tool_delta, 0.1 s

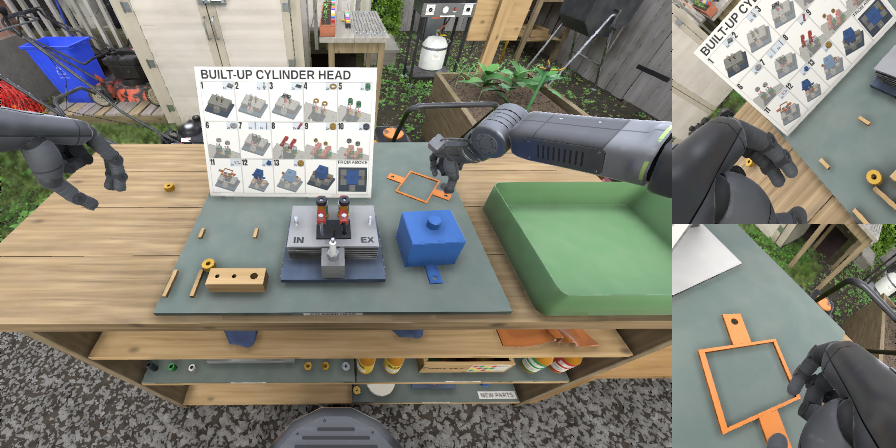R 258 439 547, 1 100 0, -14 1 99, 22, tips 16 21 106, 17 73 108, 7 43 74, -10 41 65, -22 40 59. L -332 253 299, 0 100 0, -26 0 -97, 25, tips 15 -26 124, 24 -67 125, 7 -67 126, -10 -40 66, -22 -39 60. Base. Head 0 45. Camera 495, 0 73 68, 100 0 0

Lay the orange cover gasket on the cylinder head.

R492504497500501544501t500501501i500499500m500500500r500500500l501500501 L500500500500500500501t500500500i500500500m500500500r500500500l500501500 B500500500
